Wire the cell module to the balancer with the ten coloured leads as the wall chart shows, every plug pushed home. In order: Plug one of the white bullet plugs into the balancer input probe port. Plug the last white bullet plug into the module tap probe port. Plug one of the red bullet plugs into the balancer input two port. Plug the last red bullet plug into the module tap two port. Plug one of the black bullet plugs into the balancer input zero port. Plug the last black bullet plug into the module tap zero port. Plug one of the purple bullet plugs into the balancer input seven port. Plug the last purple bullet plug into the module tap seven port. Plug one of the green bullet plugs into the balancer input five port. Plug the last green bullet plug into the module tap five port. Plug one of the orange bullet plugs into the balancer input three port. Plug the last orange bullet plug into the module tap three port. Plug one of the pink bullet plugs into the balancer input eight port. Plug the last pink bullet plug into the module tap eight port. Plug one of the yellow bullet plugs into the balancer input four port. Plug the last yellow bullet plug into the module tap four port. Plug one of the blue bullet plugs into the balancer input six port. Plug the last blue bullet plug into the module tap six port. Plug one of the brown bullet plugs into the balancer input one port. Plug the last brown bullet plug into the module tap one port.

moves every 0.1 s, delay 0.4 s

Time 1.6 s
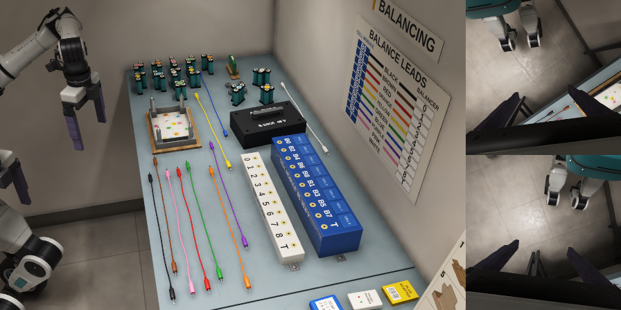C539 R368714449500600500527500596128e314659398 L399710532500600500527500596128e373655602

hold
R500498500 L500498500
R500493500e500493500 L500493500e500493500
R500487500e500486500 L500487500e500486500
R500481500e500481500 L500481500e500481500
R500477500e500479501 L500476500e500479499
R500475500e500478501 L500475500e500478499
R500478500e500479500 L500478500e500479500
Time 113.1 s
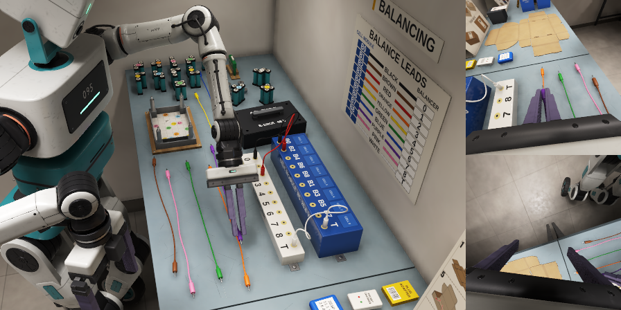C539 R445702388509600498526500596128e368651370 L504733454510574433401500486010e481637557

L446481476513530494500e484489451
L447482477512530492500
L452482479511529490500
L468485486509529489500
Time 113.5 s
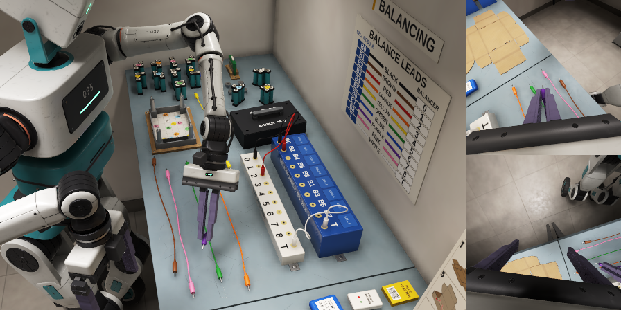C539 R445702388508600497526500596128e368651370 L481725444487585449404502529010e481640550

L486488495507529489500
L509492507506529489500e493506485
L529495516506530489500
L544498523505529490500
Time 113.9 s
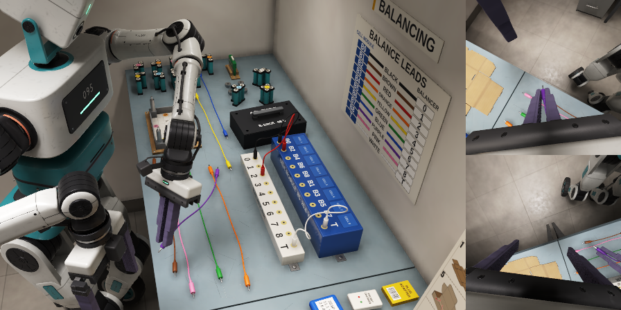C539 R444702388508600497526500596128e368652370 L459717435482595474428505569010e471635528

L553500527504526488500
L556500529504521485500
L556500529504515482500e506488517
L556500528504508479500e502482516
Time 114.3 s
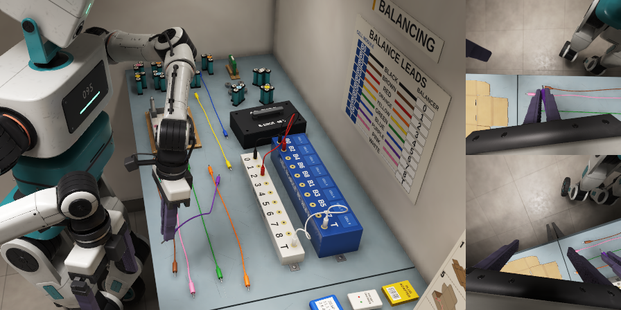C539 R445702388509600498526500596128e368651370 L466713439490599489467507594010e467636520

L556500528504503475500
L556500528503501472500
L555500528503500471500
L550504526503499474500
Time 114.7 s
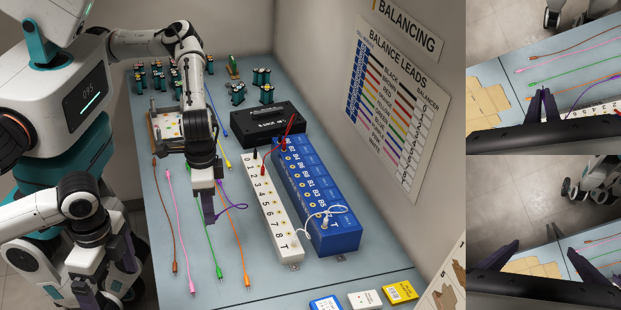C539 R445702388509600498526500596128e368651370 L491713451512599495497505600010e471635526

L545510521502499478500e507511504
L538518515501499483500e513525504
L531525511501499489500e512530503
L522527506501500494500e510531502
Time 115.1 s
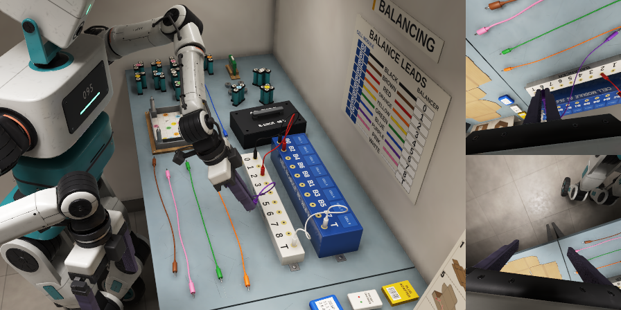C539 R445702388509600498526500596128e368652370 L516714463551586499499502600010e470627532

L514526503
L507519501
L503511500e503512501
L501505500
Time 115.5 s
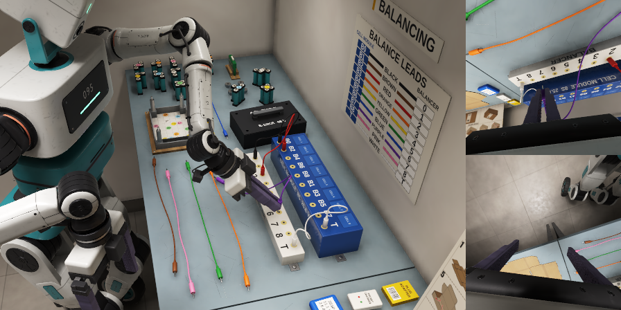C539 R445702388508600498526500596128e368652370 L531723469568573501498500600010e475636534

hold
hold
hold
hold
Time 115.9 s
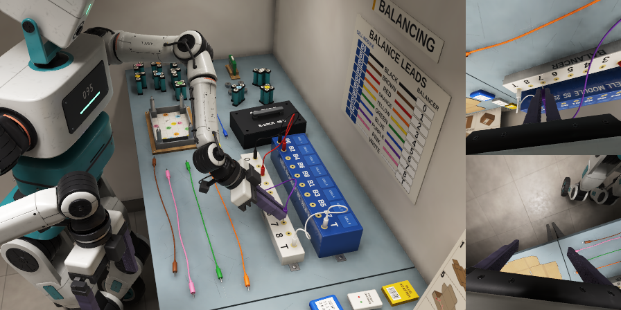C539 R445702388509600498526500596128e368652370 L534730470569572501499500600010e477644534

hold
hold
hold
hold
